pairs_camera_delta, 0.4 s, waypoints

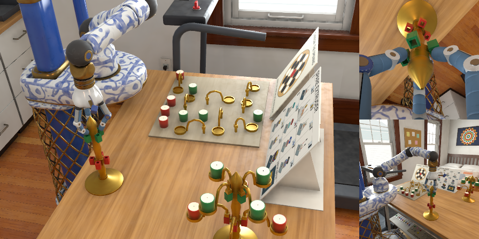R -270 21 1399, 3 82 57, -99 -4 12, 37, tips 0 -26 146, 23 14 146, -23 14 146. Base. Camera 1050, -6 -81 -58

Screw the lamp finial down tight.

position x=+0 y=+0 z=+0 rotation rx=-1.7 ry=-39.8 rz=-27.6 grip=+1 thumb thumb_x=+0 thumb_y=+0 thumb_z=+0 index index_x=+0 index_y=+0 index_z=+0 middle middle_x=+1 middle_y=+0 middle_z=+0 | base forward=+0 left=+0 turn_left=+0.0
